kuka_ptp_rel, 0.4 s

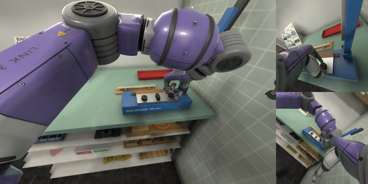R joints 63 145 13 132 -20 48 173, 338 -152 261, 0 -1 -100, 80 60 -1, 96, tips 15 -12 123, 21 106 124, 4 106 125, -13 107 122. L joints 148 6 -104 85 85 -107 133, 561 13 88, 0 1 -100, -50 -87 0, 16, tips 14 -25 124, 15 -68 125, 6 -44 65, -10 -41 58. Torso joints 244. Base. Head 22 37. Camera 214 32 338, 74 30 -61, 37 -93 0

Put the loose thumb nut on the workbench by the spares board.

R: PTP_REL {A1 -0.07, A2 0.03, A3 0.04, A4 -0.03, A5 0.01, A6 -0.02, A7 0.00}
L: PTP_REL {A1 1.63, A2 9.84, A3 0.64, A4 14.98, A5 -9.25, A6 14.29, A7 -21.50}
L: GRIP(18.6)
L: SET_thumb({thumb_x 0.9, thumb_y 1.3, thumb_z 0.0})
L: SET_index({index_x 0.0, index_y -1.1, index_z 0.0})
L: SET_middle({middle_x 0.0, middle_y 0.2, middle_z 7.7})
L: SET_ring({ring_x 0.0, ring_y 1.4, ring_z 7.4})
